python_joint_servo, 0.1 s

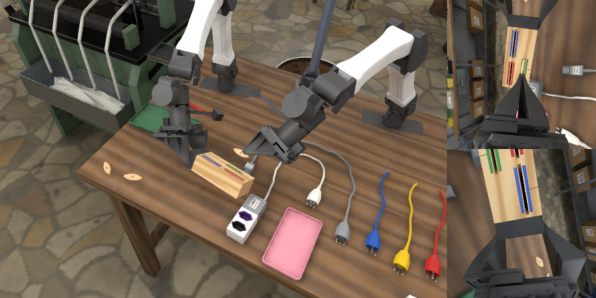R joints -5 8 117 17 72 102, 505 -242 959, 62 26 -74, 78 -26 56, 68. L joints 37 32 73 30 81 101, 485 -107 1019, 47 -55 -69, -68 28 -68, 3. Camera 1020 6 1647, -62 -21 -75, -32 95 0
right.servo_j([-0.079, 0.138, 2.037, 0.291, 1.258, 1.783])
right.gripper.move(0.068)
left.servo_j([0.647, 0.550, 1.269, 0.527, 1.415, 1.760])
left.gripper.move(0.003)

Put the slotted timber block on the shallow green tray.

right.gripper.move(0.058)
left.servo_j([0.646, 0.554, 1.262, 0.532, 1.412, 1.763])
left.gripper.move(0.000)
